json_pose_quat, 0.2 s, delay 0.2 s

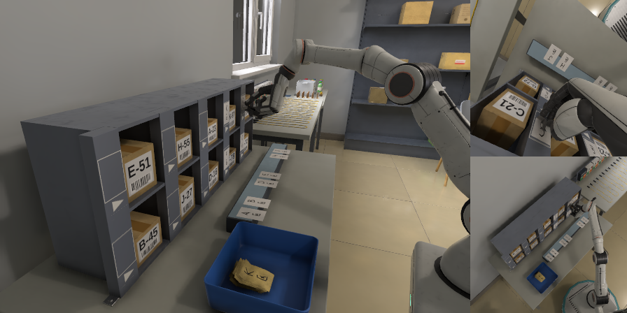R 843 -285 261, 93 16 -33, -34 -1 -94, 1, tips 21 55 176, 34 77 178, 9 77 178, -14 57 91, -30 55 82. Base. Camera 286 750 485, 48 -80 -36, -85 -52 1
{"arm": {"position": [0.843, -0.285, 0.261], "rotation": [0.449, -0.611, 0.543, -0.362], "gripper": 0.001, "thumb": [0.021, 0.055, 0.176], "index": [0.034, 0.077, 0.178], "middle": [0.009, 0.077, 0.178], "ring": [-0.014, 0.057, 0.091], "little": [-0.030, 0.055, 0.082]}, "base": [0.000, 0.000, 0.000]}

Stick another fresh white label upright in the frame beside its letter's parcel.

{"arm": {"position": [0.848, -0.283, 0.261], "thumb": [0.021, 0.054, 0.176], "middle": [0.009, 0.078, 0.178], "little": [-0.029, 0.055, 0.083]}}
